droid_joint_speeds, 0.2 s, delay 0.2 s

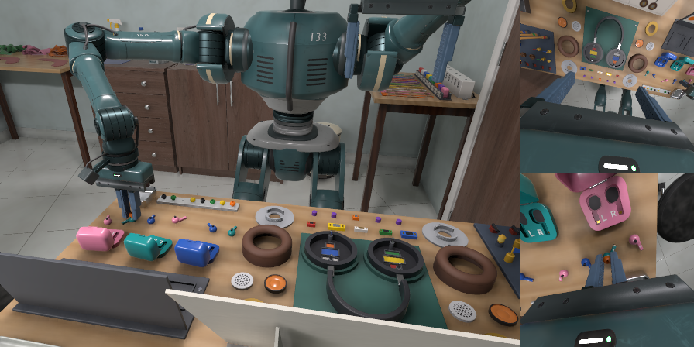R joints 102 61 -122 106 -91 67 -134, 428 -316 824, 1 -1 -100, -3 -100 1, 14. L joints 136 26 -118 73 -50 98 -141, 492 176 1168, 0 0 -100, 0 -100 0, 110. Torso joints 346. Base. Camera 1017 75 1268, -87 -15 -47, -17 99 1

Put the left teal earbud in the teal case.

[0.24, 0.09, 0.16, 0.08, 0.18, 0.34, -0.06, 1.00, -0.01, -0.01, 0.00, -0.02, 0.00, 0.00, -0.01, 0.00, 0.001, 0.000, 0.000, 0.00]
